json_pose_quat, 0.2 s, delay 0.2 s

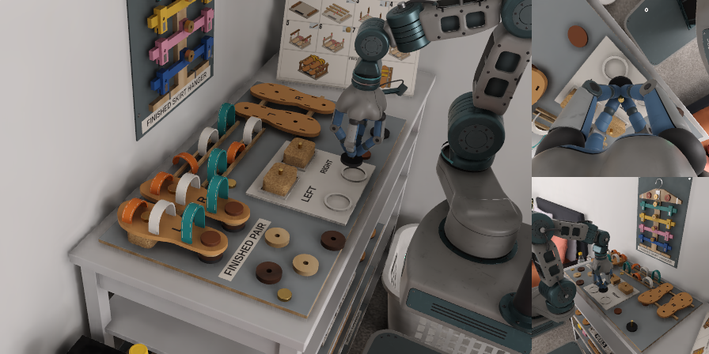R 373 -86 106, 0 1 -100, -8 100 0, 4, tips 0 -11 156, 12 0 156, 0 13 156, -11 0 156. Base. Camera 36 1078 876, 34 -73 -59, -88 -47 6
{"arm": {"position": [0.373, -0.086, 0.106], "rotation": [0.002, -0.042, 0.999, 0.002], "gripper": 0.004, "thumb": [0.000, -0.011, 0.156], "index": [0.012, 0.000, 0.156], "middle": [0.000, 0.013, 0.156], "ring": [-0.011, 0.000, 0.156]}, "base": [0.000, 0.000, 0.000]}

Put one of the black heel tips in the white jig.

{"arm": {"position": [0.369, -0.109, 0.091], "rotation": [0.001, -0.041, 0.999, -0.001], "gripper": 0.000, "thumb": [0.000, -0.003, 0.152], "index": [0.000, 0.000, 0.150], "middle": [0.001, 0.000, 0.149], "ring": [-0.001, 0.000, 0.151]}}
